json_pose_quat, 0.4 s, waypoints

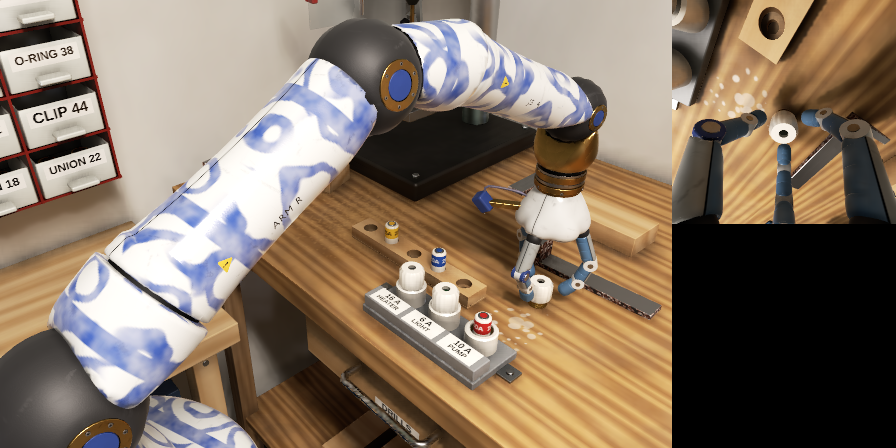R 620 -216 917, 0 1 -100, 95 -30 -1, 47, tips 0 -31 146, 27 15 146, -27 16 146. Base. Camera -102 -328 1445, 73 44 -53, 50 -87 -4
{"arm": {"position": [0.620, -0.216, 0.917], "rotation": [0.004, -0.807, -0.590, 0.000], "gripper": 0.047, "thumb": [0.000, -0.031, 0.146], "index": [0.027, 0.015, 0.146], "middle": [-0.027, 0.016, 0.146]}, "base": [0.000, 0.000, 0.000]}

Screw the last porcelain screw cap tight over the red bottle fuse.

{"arm": {"position": [0.620, -0.217, 0.915], "gripper": 0.039, "thumb": [0.000, -0.027, 0.146], "index": [0.023, 0.013, 0.146], "middle": [-0.023, 0.014, 0.146]}}
